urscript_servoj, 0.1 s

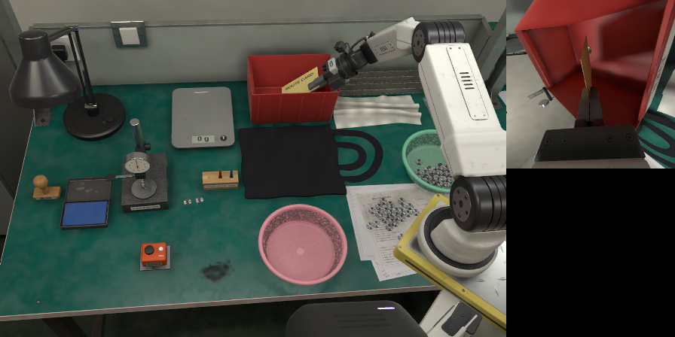R joints 44 75 63 -121 -57 143, 617 -301 849, 54 48 -69, -51 -47 -72, 0. Camera 153 566 1806, 35 -46 -81, -76 -64 4
servoj([0.7689, 1.3032, 1.1052, -2.1059, -0.9921, 2.4890])
rq_move(255)

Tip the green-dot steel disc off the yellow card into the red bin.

servoj([0.7674, 1.3032, 1.1035, -2.1108, -0.9898, 2.4941])
rq_move(254)
